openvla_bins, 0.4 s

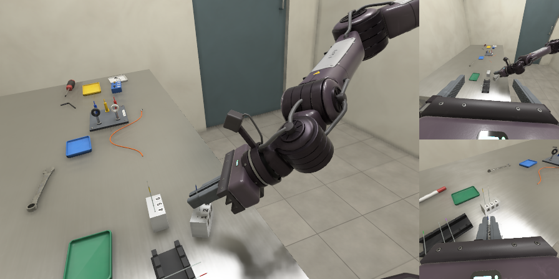R -23 105 496, -77 47 43, 17 -50 85, 5. L 88 54 40, -43 -18 89, 90 -20 40, 110. Camera 397, -9 -87 -49

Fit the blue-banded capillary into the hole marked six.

128 127 127 128 128 128 4 128 128 128 128 128 128 255
